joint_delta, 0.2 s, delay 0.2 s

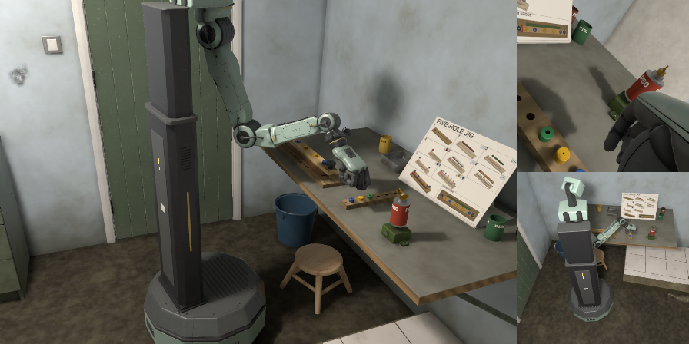R joints 56 15 99 -17 -79 25, 378 -513 78, 0 -2 -100, 12 -99 2, 18, tips 22 30 128, 23 83 130, 8 52 90, -13 48 79. Torso joints 693. Base. Camera -721 -1588 854, 48 76 -43, 85 -53 2

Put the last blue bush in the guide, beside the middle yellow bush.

R499494489498517506501t500500500m500500500r500500500 B500500500
